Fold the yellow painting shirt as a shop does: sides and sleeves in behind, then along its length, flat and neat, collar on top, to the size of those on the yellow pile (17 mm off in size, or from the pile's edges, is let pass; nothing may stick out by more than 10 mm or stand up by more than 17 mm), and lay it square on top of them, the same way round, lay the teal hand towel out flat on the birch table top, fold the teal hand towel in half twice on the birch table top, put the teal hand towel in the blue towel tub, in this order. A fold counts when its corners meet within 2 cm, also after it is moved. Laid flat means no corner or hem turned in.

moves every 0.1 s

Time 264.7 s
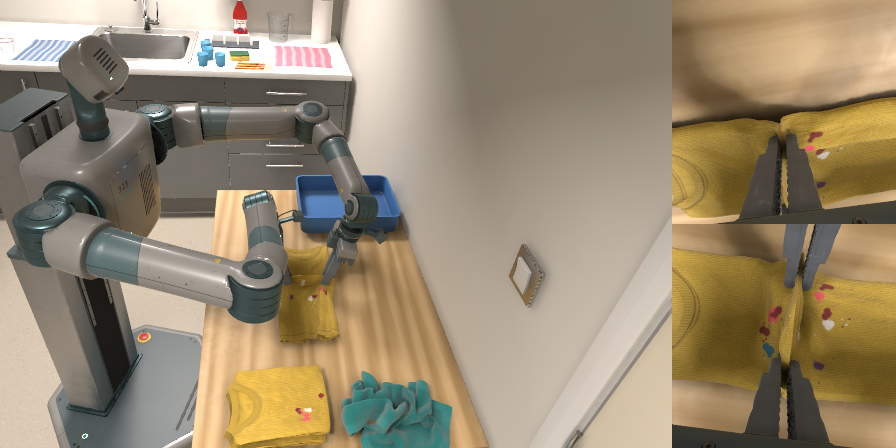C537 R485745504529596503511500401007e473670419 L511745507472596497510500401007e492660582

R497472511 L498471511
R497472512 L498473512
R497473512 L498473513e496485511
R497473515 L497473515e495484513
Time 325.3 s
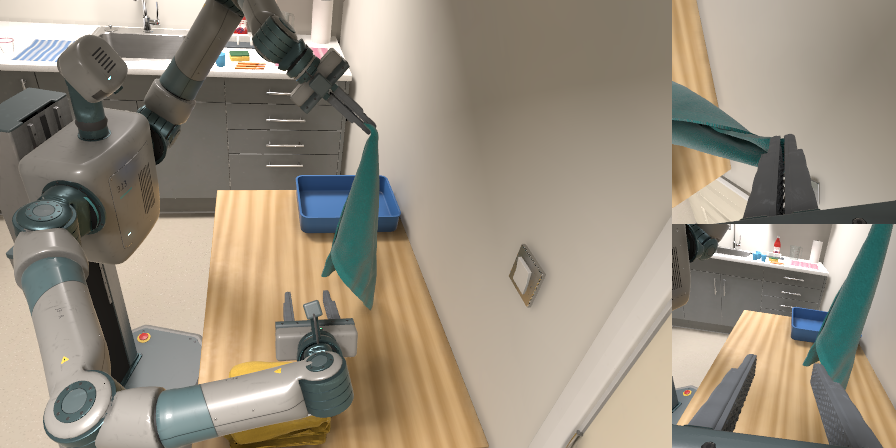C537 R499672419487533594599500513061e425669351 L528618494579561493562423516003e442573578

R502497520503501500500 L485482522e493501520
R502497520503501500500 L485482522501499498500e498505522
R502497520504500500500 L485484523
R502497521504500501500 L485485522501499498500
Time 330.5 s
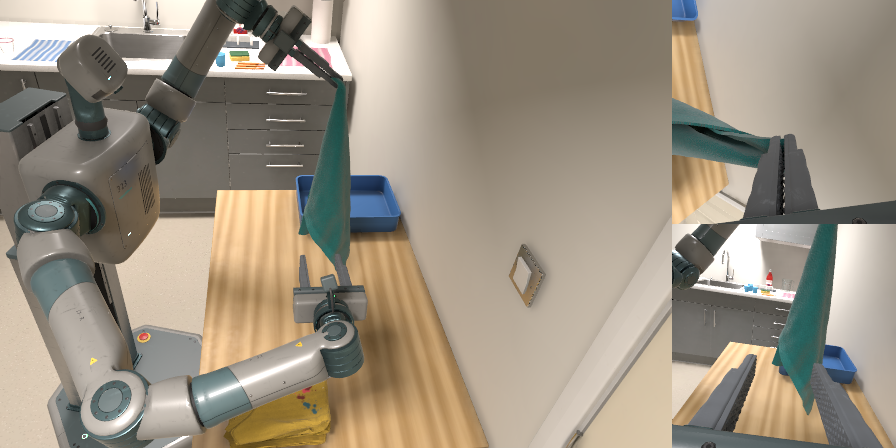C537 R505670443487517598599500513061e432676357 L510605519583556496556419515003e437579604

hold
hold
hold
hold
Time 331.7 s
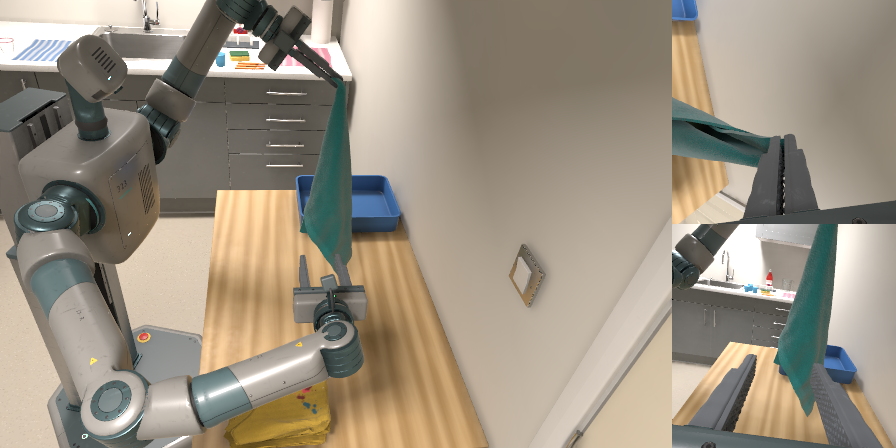C537 R505670443487517598599500513061e432676357 L510605519583556496556419515003e437579604

hold
hold
hold
hold
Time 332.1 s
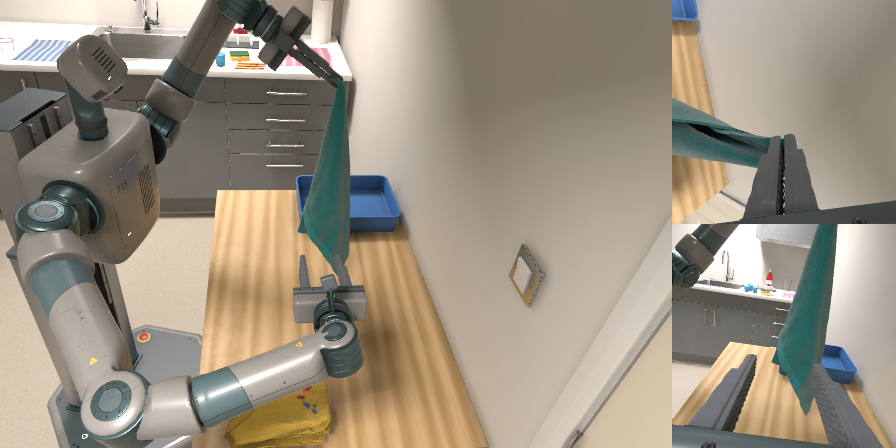C537 R505670443487517598599500513061e432676357 L510605519583556496556419515003e437579604

hold
hold
hold
hold
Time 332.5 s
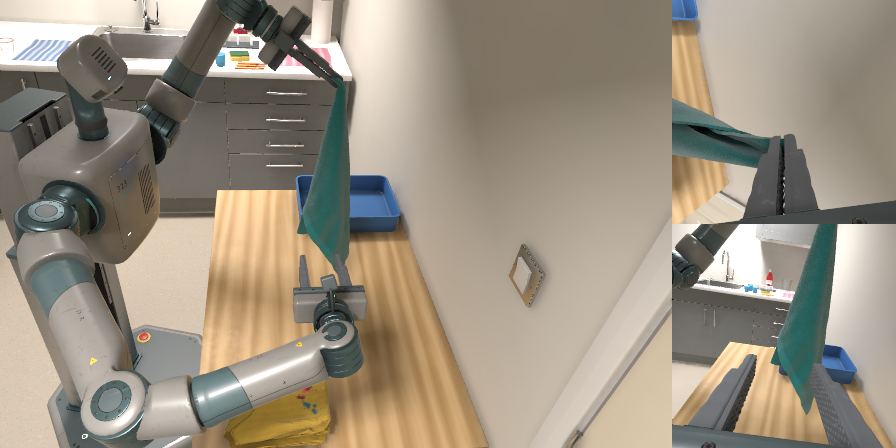C537 R505670443487517598599500513061e432676357 L510605519583556496556419515003e437579604

hold
hold
hold
hold
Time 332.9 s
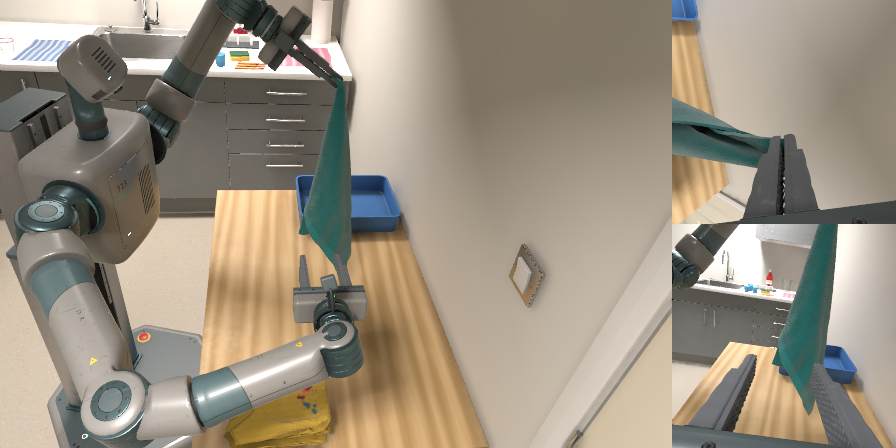C537 R505670443487517598599500513061e432676357 L510605519583556496556419515003e437579604

hold
hold
hold
hold
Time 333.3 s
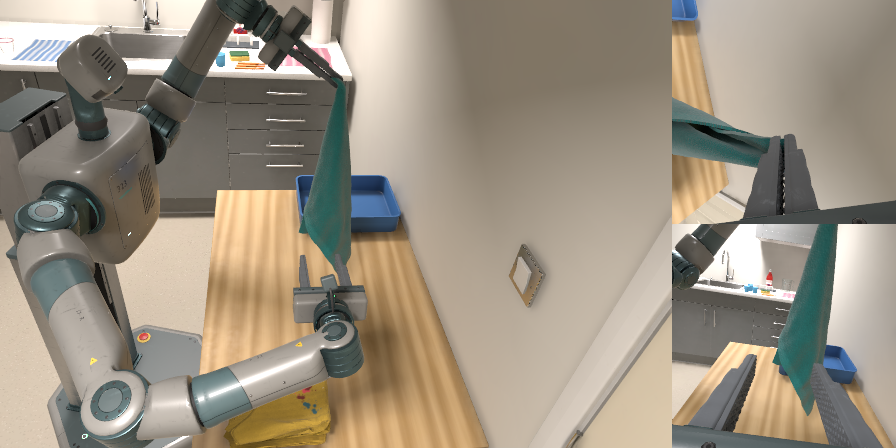C537 R505670443487517598599500513061e432676357 L510605519583556496556419515003e437579604

hold
hold
hold
hold
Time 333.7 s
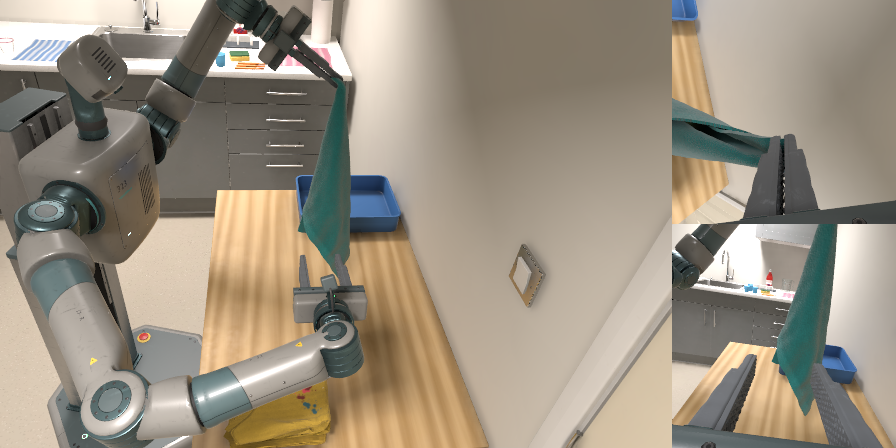C537 R505670443487517598599500513061e432676357 L510605519583556496556419515003e437579604

hold
hold
hold
hold
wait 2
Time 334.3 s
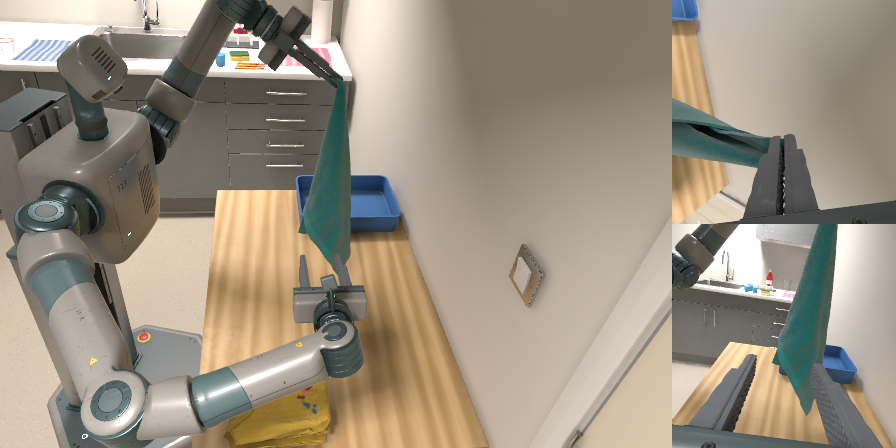C537 R505670443487517598599500513061e432676357 L510605519583556496556419515003e437579604

hold
hold
hold
hold
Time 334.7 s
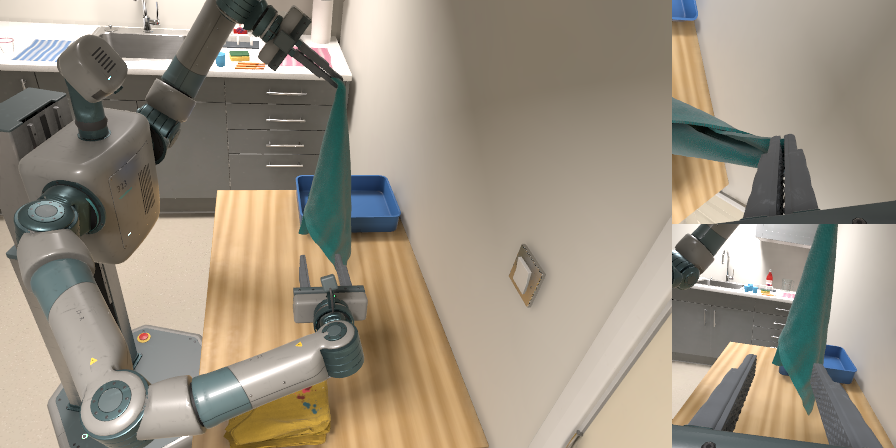C537 R505670443487517598599500513061e432676357 L510605519583556496556419515003e437579604

R490507513500505500497
R481515526500510500500
R474522534500513500500
R472522536500513500500e467510480 L498498501
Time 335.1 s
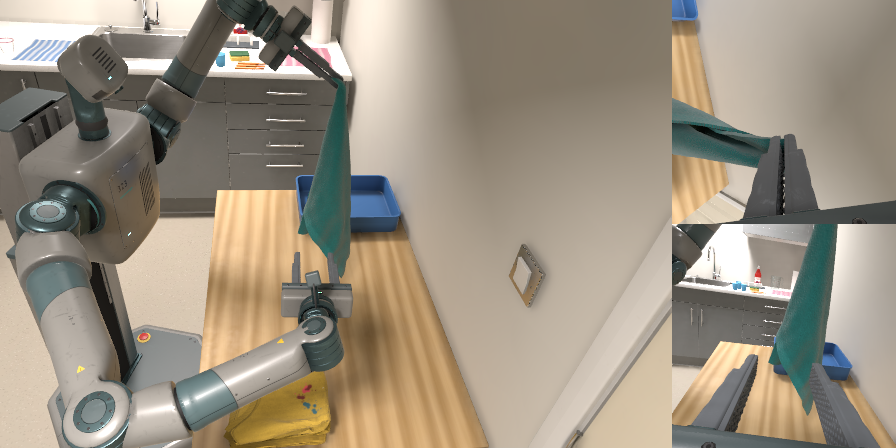C537 R500675450496517598600500504058e425679353 L510605519583556496556419515003e437579604

R474522536500513500500e470508483
R476522535500514500500e474505486
R478522534500514500500
R479521534500514500497
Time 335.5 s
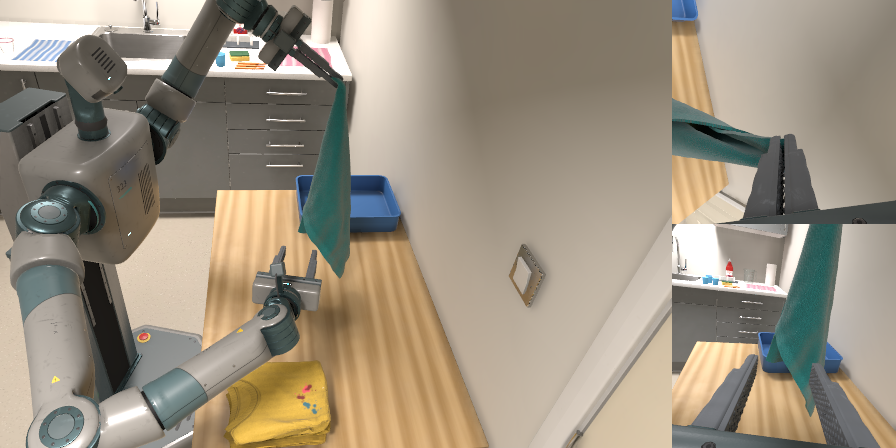C537 R492683462512518598599500488058e415681348 L510605519583556496556419515003e437579604

R481520533500513500500
R484518532500513500500
R488518532500513500500
R492517531500513499500
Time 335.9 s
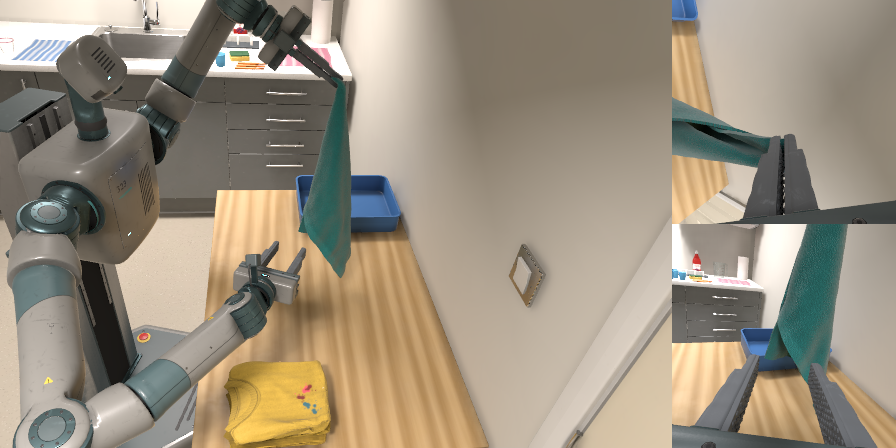C537 R487690474527518595596500472055e413680346 L510605519583556496556419515003e437579604

R494514528501512499500
R495510525501509499500
R496509524502508499500
R497511524501509499500e537450522
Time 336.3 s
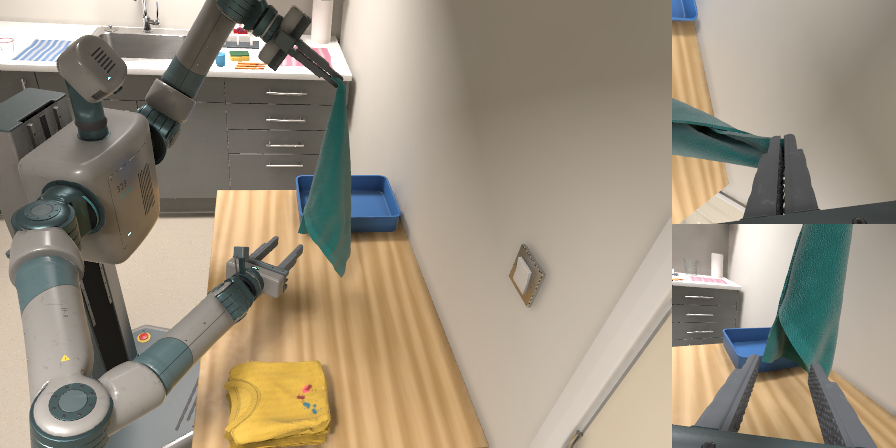C537 R486694483539516591592500460055e420667349 L510605519583556497556419515003e437579604

R498514525501510499497e542458529
R499516525500512499500e544471533
R499516525501512499500e544485535
R499515525501512499500
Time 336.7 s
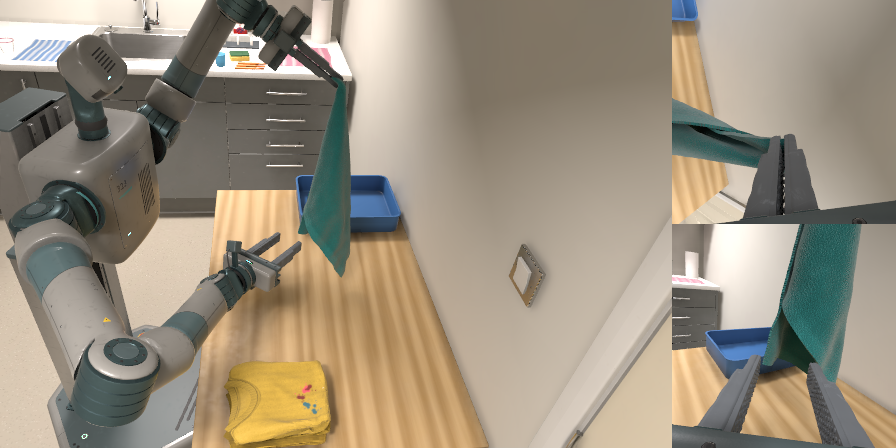C537 R486699492550513585586499449052e435656359 L510605520583556497556419515003e437579604

R499514525501511499500
R499513524501511499500
R499512524501511499500
R499512523502512499500
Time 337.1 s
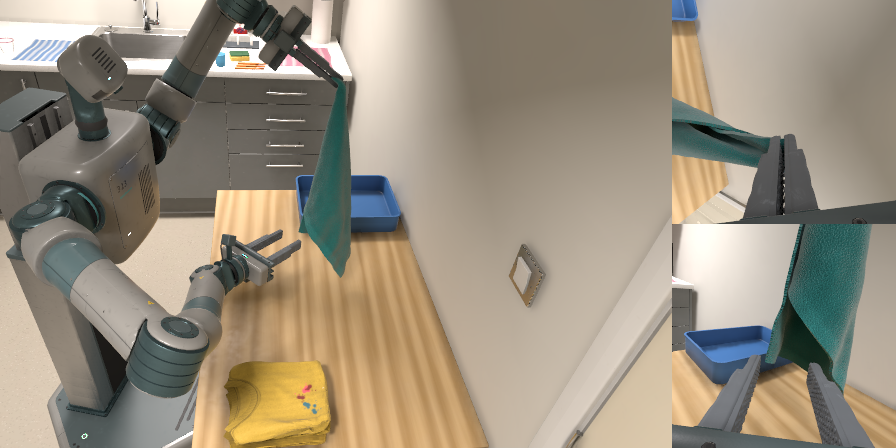C537 R486704500561511578579499438052e449659372 L510605520583556496556419515003e437579604

R500510522502512499497
R500510521502512499500
R500508518501510499500e524523540
R500505512e514515526
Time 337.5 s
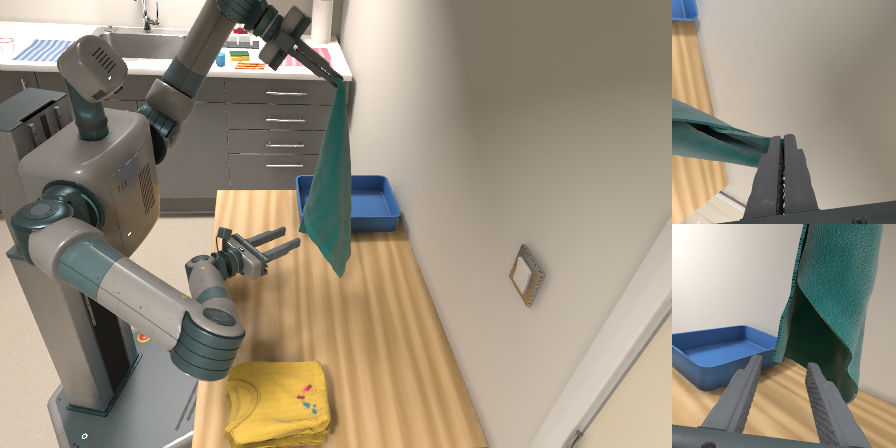C537 R486708508572509569569500428049e460669386 L510605520583556496556419515003e437579604

Re507507513
R499500501
hold
hold
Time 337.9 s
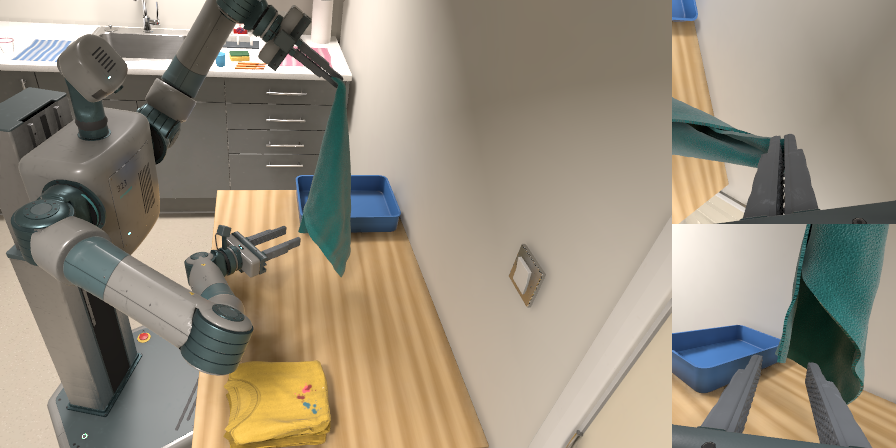C537 R487709509573509568568500427049e461671389 L510605520583556496556419515003e437579604

R499499500500501500500
hold
hold
hold
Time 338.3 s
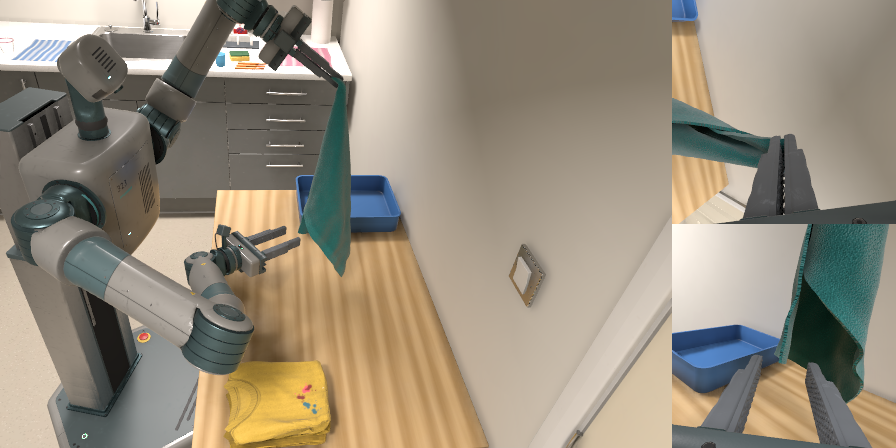C537 R487709509574509567567500426049e462671390 L510605520583556496556419515003e437579604

hold
hold
hold
R500499499
hold
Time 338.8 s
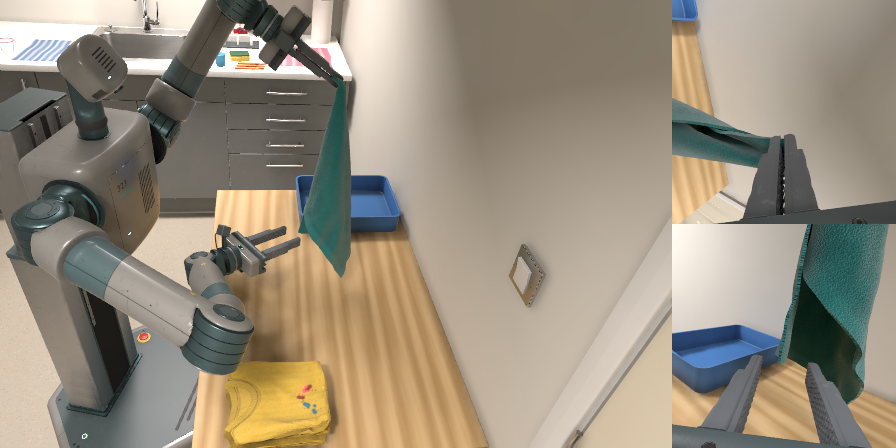C537 R487709509574509567567500426049e462671390 L510605520583556496556419515003e437579604

hold
hold
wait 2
R504499505
R509500511500500500497
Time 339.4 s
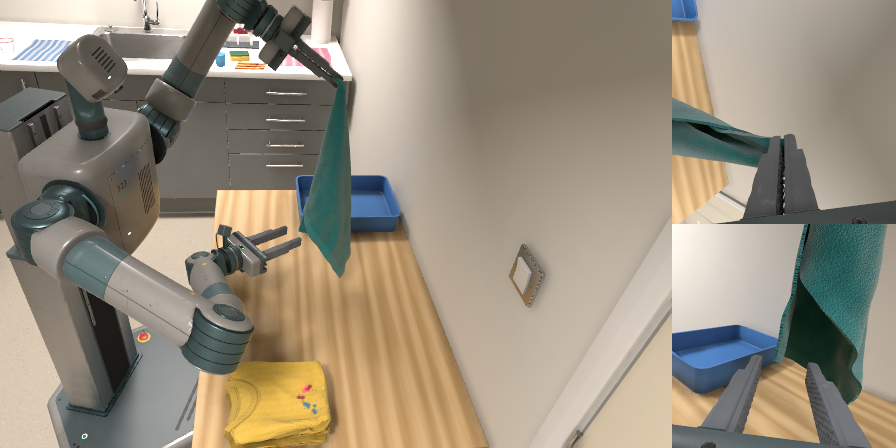C537 R488709510574509567567500426049e462671390 L510605520583556496556419515003e437579604

R515500518
R517500521e510495518
R517500521e509497518
R515500518e508496515
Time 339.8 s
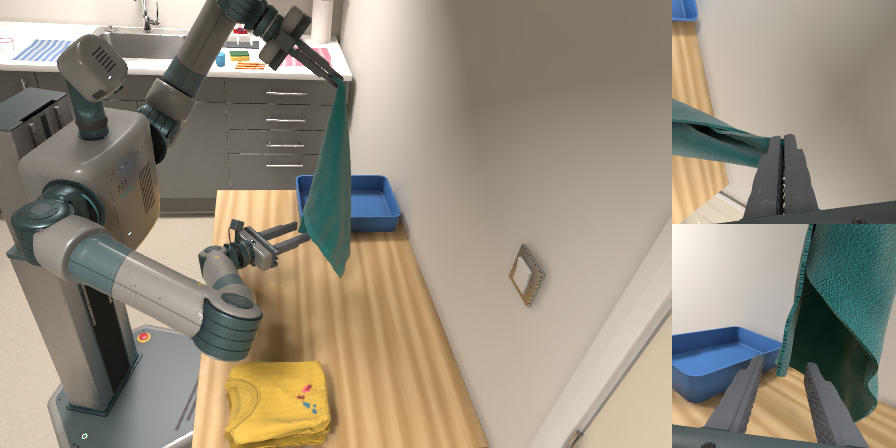C537 R494709516574509567567500426046e465670396 L510605520583556496556419515003e437579604

R509500512e505499510
Re503498505
hold
R499498499500500499486
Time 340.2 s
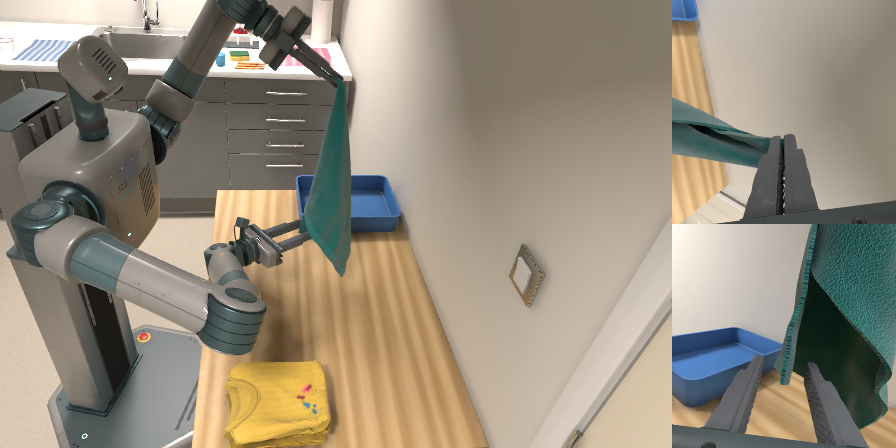C537 R496709519574509567567500426046e466670399 L510605520583556496556419515003e437579604

hold
hold
hold
R499500500500500500488
